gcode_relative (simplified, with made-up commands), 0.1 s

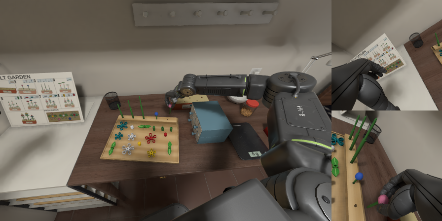R 571 -224 137, 0 0 -100, 94 34 0, 15, tips 13 24 104, 20 52 105, 5 52 105, -8 34 49, -17 31 47. L 459 336 353, 0 0 -100, -100 0 0, 81, tips 13 10 103, 18 -89 104, 3 -90 105, -11 -90 102, -24 -88 86. Base. Head -21 46. Camera 128 -28 594, 65 -25 -72, -35 -93 0

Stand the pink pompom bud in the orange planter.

T1 G91 G1 X10.5 Y-18.8 Z3.6 A-0.1 B-0.2 C-0.5 S0.3
